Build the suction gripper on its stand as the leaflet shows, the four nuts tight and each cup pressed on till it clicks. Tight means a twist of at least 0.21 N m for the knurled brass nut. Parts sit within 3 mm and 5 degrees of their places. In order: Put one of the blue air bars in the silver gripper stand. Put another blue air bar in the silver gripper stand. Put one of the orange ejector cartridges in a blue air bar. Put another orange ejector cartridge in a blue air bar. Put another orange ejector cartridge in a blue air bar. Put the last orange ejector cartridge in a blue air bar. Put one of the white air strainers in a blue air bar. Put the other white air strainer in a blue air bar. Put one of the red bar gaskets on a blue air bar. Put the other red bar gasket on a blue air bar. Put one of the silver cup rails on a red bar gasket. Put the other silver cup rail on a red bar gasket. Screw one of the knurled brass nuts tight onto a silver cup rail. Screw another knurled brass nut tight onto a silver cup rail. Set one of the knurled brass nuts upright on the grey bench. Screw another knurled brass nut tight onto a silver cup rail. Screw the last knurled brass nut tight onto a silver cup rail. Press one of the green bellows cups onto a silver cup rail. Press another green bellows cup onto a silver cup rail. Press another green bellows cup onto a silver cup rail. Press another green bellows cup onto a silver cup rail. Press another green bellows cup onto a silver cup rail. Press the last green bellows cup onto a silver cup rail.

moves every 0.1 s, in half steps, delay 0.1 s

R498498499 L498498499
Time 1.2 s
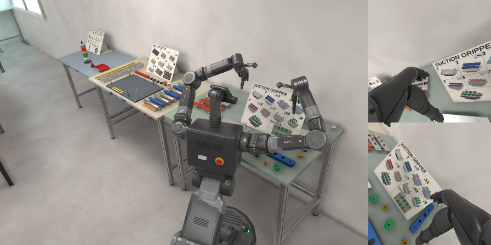C533 R637726609500600500542500591096t515488623i521606624m504606625r487607622l472604602e635720522 L578721684500600500458500409096t515512623i521394624m504394625r487393622l472396602e493701672

R498490499 L495490497e512512507
R495474497502500500500e501482496 L495472495502500500500e527524516
R495458495e501464494 L495458497e537526516
R495454497e500454492 L496454499e539520509
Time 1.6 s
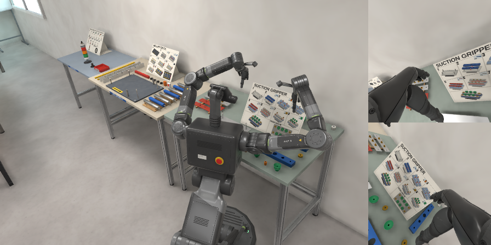C533 R636723609500600501542499591096t515488623i521606624m504606625r487607622l472604602e635719522 L578717684500600501457501409096t515512623i521394624m504394625r487393622l472396602e496703673

R498464500e499456496 L498468500e542524504
R499482504498500500500e500472500 L499486504498500500500e540534503
Re503492503 L499500506e529530501
R499498504
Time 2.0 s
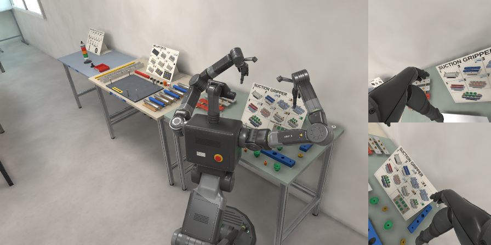C533 R636717609500600500542500591096t515488623i521606624m504606625r487607622l472604602e634710520 L578712684500600500457500410096t515512623i521394624m504394625r487393622l472396602e503708675

hold
hold
hold
L498498499
